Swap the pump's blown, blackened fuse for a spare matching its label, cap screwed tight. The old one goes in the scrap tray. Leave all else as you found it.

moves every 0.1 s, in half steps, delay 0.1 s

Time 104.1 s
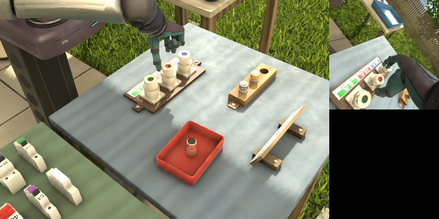C545 R493637442512599496536499593076t514501624i524593625m507592625r491539564l479539559e394572407

R461448519486474465500l500500501
R460448520484474467500r500501501
R460450520483476468500
R461448519481476467500
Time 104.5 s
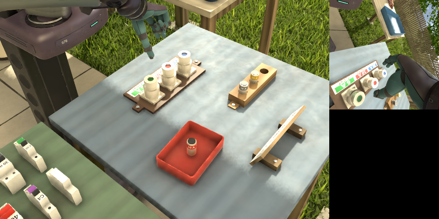C545 R488629445531595491523502597080t515499624i524594625m507594625r490540565l478539560e384573409

R461450519480476468500
R460450520479476467500
R464454519480478471500
R468458517480482474500
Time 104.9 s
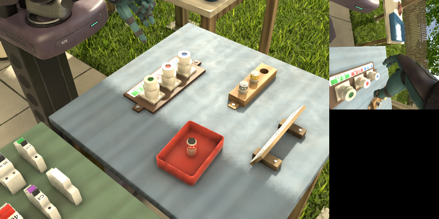C545 R482620448550585485510511599080t515499625i524594625m507594625r490540566l479539560e372576412

R475468513485486481500
R483478509488492486500
R490488505494494492500
R496494504
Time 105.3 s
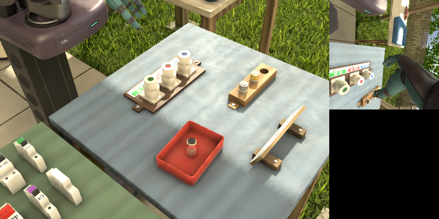C545 R478614450561577482504520598080t515499625i524594625m507594625r490540566l479539560e363579416

hold
hold
hold
hold
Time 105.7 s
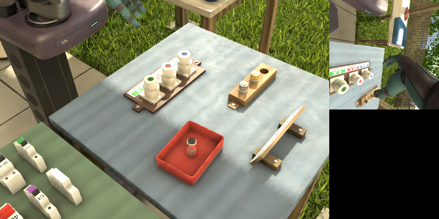C545 R478614450562576483503520598080t515499625i524594625m507594625r490540566l479539560e363580416

hold
hold
hold
hold
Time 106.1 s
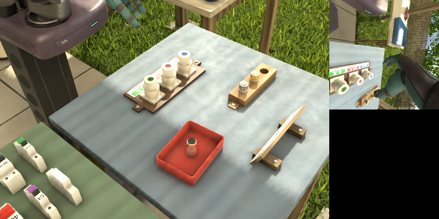C545 R478614450562577483503520598080t515499625i524594625m507594625r490540566l479539560e363580416

done
